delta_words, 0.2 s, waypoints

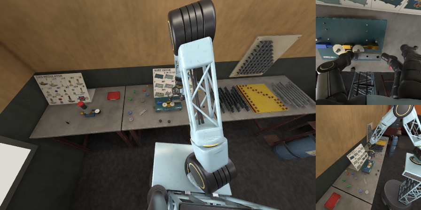R 176 793 602, 1 100 0, 100 -1 8, 78, tips 0 -54 176, 30 97 175, 0 48 178, -30 98 176. Base. Camera 1771, 0 83 56, 100 0 0

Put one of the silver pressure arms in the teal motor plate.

R left 7 down 7 away 31 ccw 1 close 15t500516499i500498501m500477497r500499501 B500500500
